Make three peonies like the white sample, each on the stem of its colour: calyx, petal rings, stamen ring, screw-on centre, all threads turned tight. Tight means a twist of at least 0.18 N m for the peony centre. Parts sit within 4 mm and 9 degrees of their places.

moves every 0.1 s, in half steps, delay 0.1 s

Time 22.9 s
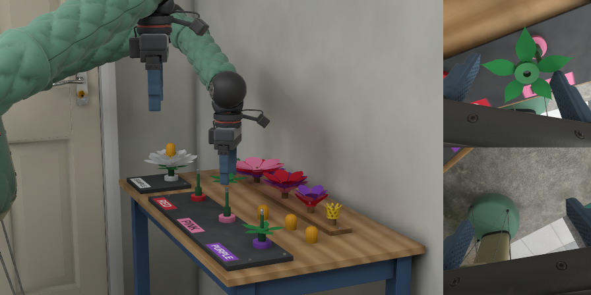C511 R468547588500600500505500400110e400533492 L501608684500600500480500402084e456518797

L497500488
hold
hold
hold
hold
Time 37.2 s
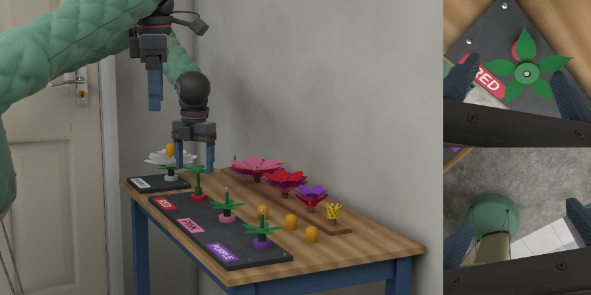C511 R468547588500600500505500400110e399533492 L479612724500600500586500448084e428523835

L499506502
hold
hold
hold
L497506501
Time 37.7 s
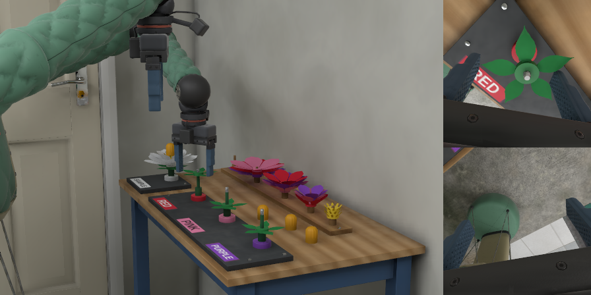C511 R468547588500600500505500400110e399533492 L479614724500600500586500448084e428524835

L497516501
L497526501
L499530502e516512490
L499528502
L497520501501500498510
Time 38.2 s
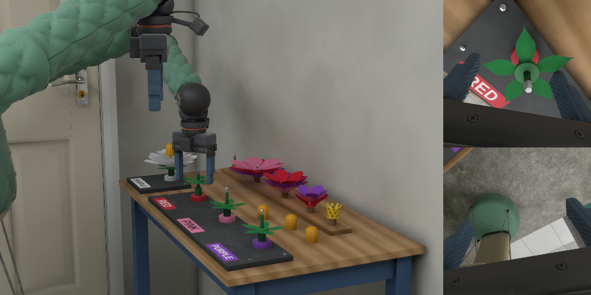C511 R468546588500600500505500400110e399533492 L479620724500600500586500448084e430526834

L497510501501500498509
hold
L499498502
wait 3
L497490501
L498480504500502500500
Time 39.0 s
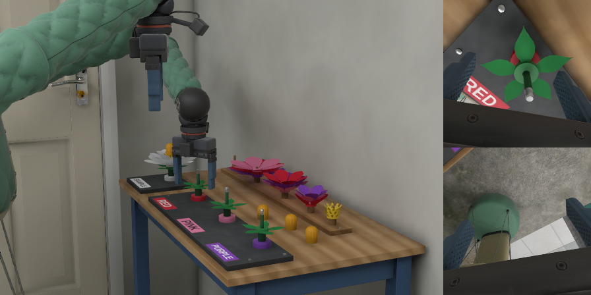C511 R468547588500600500505500400110e399533492 L479622724500600501586500448093e431527834

L503472508500510500500
L510470518500518500517
L522472534500528500500
L536474552500536500500
L551478567500538500500e474504523
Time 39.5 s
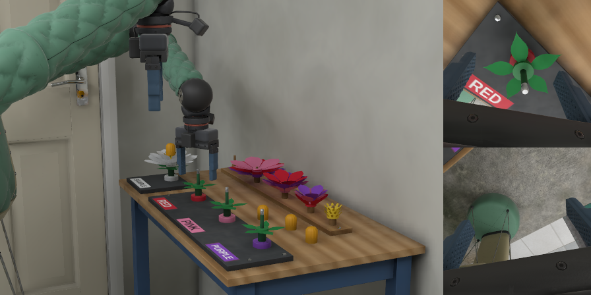C511 R468547588500600500505500400110e399533492 L482616727500600501578500438103e428525836

L559484578500538500500e478508519
L562488581500538500500e480514519
L563492584500538500500e484516517
L561496583500538500500e487514514
L555498576500538500500
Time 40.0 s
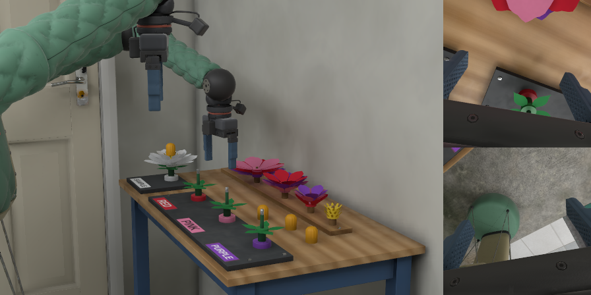C511 R468547588500600500505500400110e399533492 L497613747500600500552500415110e420528843

L546498563500536500500
L537500550501536498500
L524502533501532498500
L514504522501524498500
L506502511500514500500
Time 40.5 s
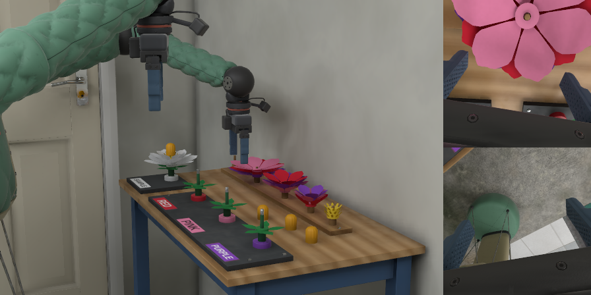C511 R468547588500600500505500400110e399533492 L509613762500600500521500402110e417531846

hold
hold
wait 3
L498496499
hold
hold
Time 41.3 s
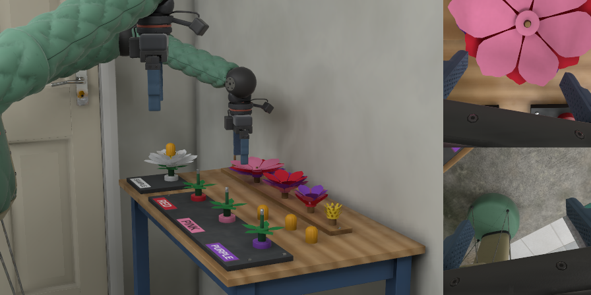C511 R468546588500600500505500400110e399533492 L510614763500600500515500401110e417532846

hold
L497510501
L497520501e516504490
L497522501
L498516499501500498500
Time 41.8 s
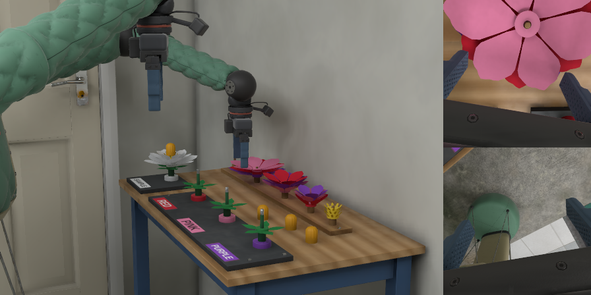C511 R468546588500600500505500400110e399533492 L510617763500600500515500401110e418532845

L498510499
hold
hold
L497498501500500500480
hold
hold
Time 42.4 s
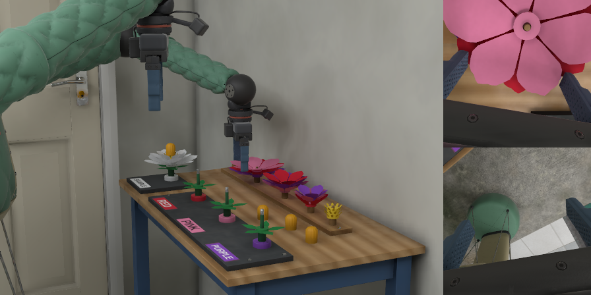C511 R468546588500600500505500400110e399533492 L510619763500600500515500401110e418533845

L499496502
hold
hold
L497498501
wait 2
L497490501
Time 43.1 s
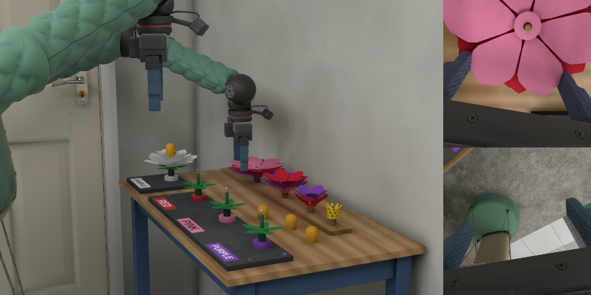C511 R468546588500600500505500400110e399533492 L510619763500600500515500401102e418533845

L497484501
L497478501
L498474499
L497470492500498500500
L495466482500496500500
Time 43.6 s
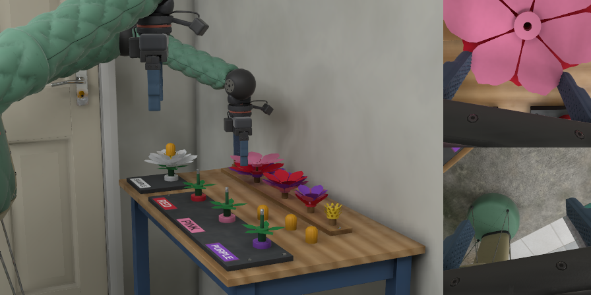C511 R468546588500600500505500400110e399533492 L510613763500600500516500401102e417531845

L491466463500494500500
L485470442500494500500e530480474
L480474423500494500500e542476462
L477476410500494500500e549478456
L474482402500494500500e553482452
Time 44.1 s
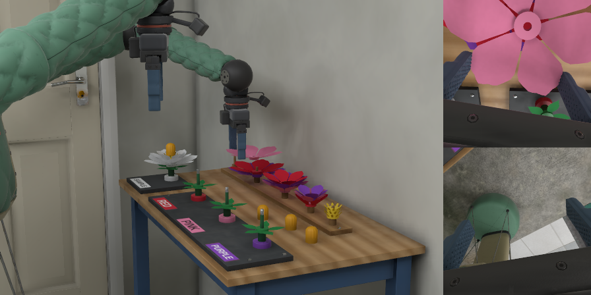C511 R468547588500600500505500400110e399533492 L507607749500600500521500402102e422527841

L475486401499494502500e555482448
L476488399499494502500
L475490401500494500500
L473494400498494499500e558490436
L474494402498494499500e553486437
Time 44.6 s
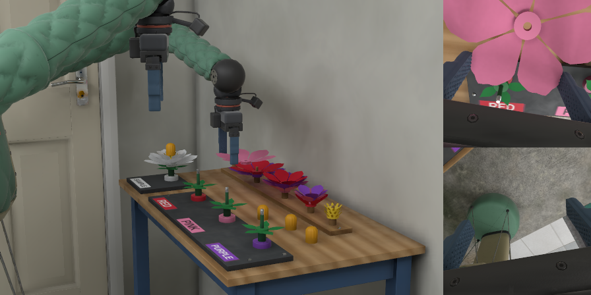C511 R468547588500600500505500400110e399533492 L501604722500600501526501404102e435521828

L474494402498494499500e554486430
L474496402500494500500
L475498401500494500500
L475498401499494502500e554496421
L476498408497494501500e548494419
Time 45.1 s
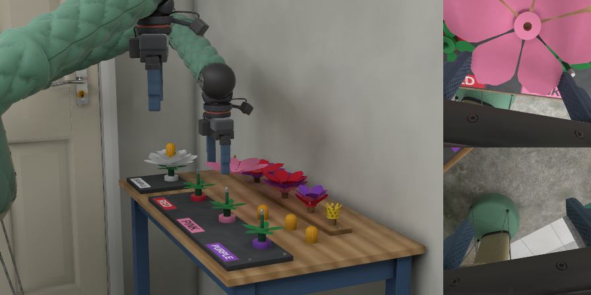C511 R468547588500600500505500400110e399533492 L494604694500600501532501405102e448517810

L479498417498494499500
L481500432498494499500
L484500444500494500500
L489502462500494500500
L491502476
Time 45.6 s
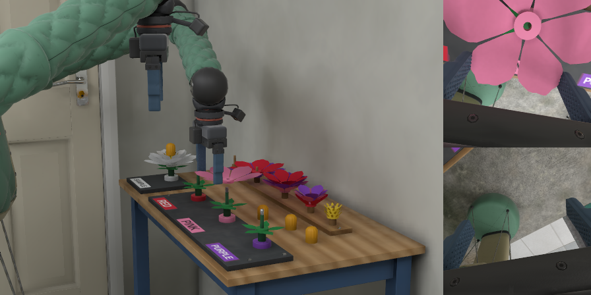C511 R468547588500600500505500400110e400533492 L490604675499600501537501407102e457515793

L494500489498498499500
hold
hold
hold
L499498502
hold
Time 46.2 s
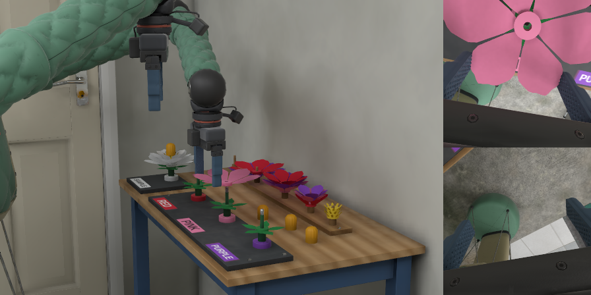C511 R468547588500600500505500400110e400533492 L489605672499600500539500408102e459515790

L498498504
L498498504
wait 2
L499500502
L499502502
L497506501502500501500
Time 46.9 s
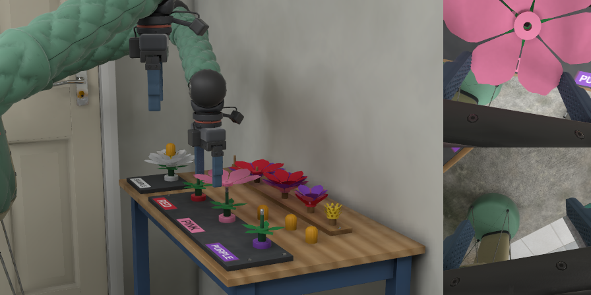C511 R468547588500600500505500400110e400533492 L489606673499600500539501408102e459515790

L497508503
L497508503
L499508502
L499508502e507506490
L497508501
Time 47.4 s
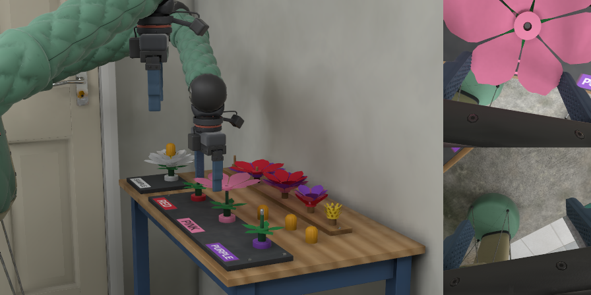C511 R468547588500600500505500400110e400533492 L489608673499600501539502408102e459516790

L497508501
L497508501
L499506502
hold
hold
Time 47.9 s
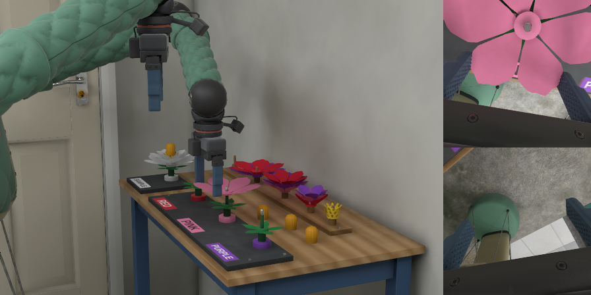C511 R468547588500600500505500400110e400533492 L489611673499600501539502408102e460517789

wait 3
L497496503
hold
L497496501
hold
hold
L497504501498500499500
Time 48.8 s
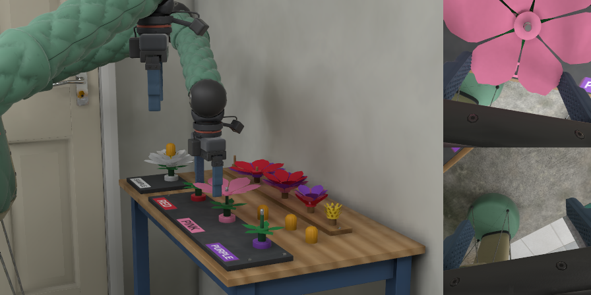C511 R468547588500600500505500400110e400533492 L489611673499600501539502408102e460517789

L497510501
L497518503
L497522503
L499520502
L499514502500500500510
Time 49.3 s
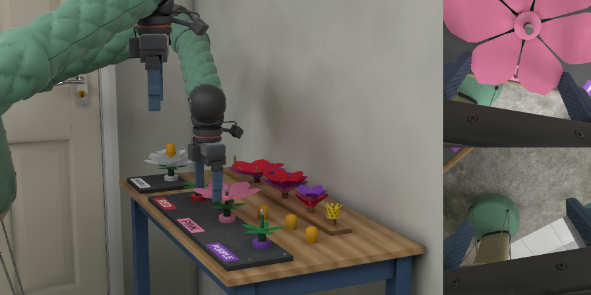C511 R468547588500600500505500400110e400533492 L489615673499600501539501408102e461519789

hold
L497500501
hold
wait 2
L498494504
L497490503
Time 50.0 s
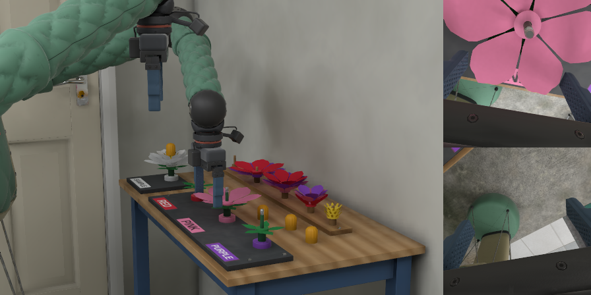C511 R468547588500600500505500400110e400533492 L489617673499600501539501408110e461521789

L497484501
L499480502
L501474512500496500500e497492503
L504468524500494500500e491488511
L510468544500492500500e483490527
